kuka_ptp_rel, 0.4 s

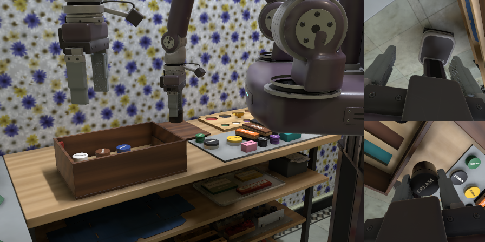R joints 19 24 39 102 -2 16 -11, 368 -294 163, -1 0 -100, -11 -99 1, 45. L joints 4 18 13 102 0 47 -4, 441 216 339, 0 0 -100, 0 -100 0, 94. Torso joints 788. Camera 176 853 484, 14 -95 -29, -99 -14 -1

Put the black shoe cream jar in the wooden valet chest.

R: PTP_REL {A1 -5.76, A2 14.73, A3 -6.31, A4 -17.35, A5 -0.01, A6 8.89, A7 5.77}
R: GRIP(30.7)
L: PTP_REL {A1 0.01, A2 -0.19, A3 0.03, A4 0.19, A5 0.00, A6 -0.08, A7 -0.01}
